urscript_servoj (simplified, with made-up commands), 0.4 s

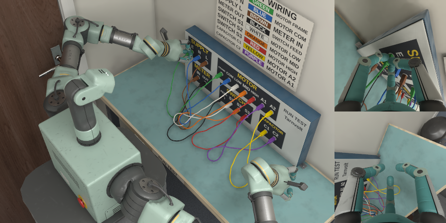R joints 60 75 -54 132 83 -95 -91, 485 -370 201, 64 -6 -76, -76 6 -64, 29, tips 0 -23 146, 20 12 146, -20 11 146. L joints 99 56 -113 105 47 -53 -87, 665 325 193, 83 -1 -56, 56 -2 83, 2, tips 0 3 140, 12 -4 144, -10 -3 144. Torso joints 393. Base. Camera -261 -752 1411, 40 54 -75, 78 -62 -3
right: servoj([1.0510, 1.3096, -0.9476, 2.3095, 1.4500, -1.6571, -1.5964])
right: rq_move(202)
right: set_thumb([0.000, -0.023, 0.146])
right: set_index([0.020, 0.012, 0.146])
right: set_middle([-0.020, 0.011, 0.146])
left: servoj([1.7319, 0.9785, -1.9747, 1.8272, 0.8180, -0.9222, -1.5258])
left: rq_move(251)
left: set_thumb([0.000, 0.003, 0.140])
left: set_index([0.012, -0.004, 0.144])
left: set_middle([-0.010, -0.003, 0.144])
set_torso([0.393])
set_base([0.000, 0.000, 0.0000])

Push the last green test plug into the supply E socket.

right: servoj([1.0512, 1.3170, -0.9461, 2.3205, 1.4510, -1.6571, -1.5907])
right: set_middle([-0.019, 0.011, 0.146])
left: servoj([1.7028, 1.0635, -1.9412, 1.9409, 0.6849, -0.9201, -1.4792])
left: rq_move(242)
left: set_thumb([0.000, 0.008, 0.141])
left: set_index([0.015, -0.006, 0.145])
left: set_middle([-0.013, -0.005, 0.144])
set_base([0.000, 0.000, -0.0009])
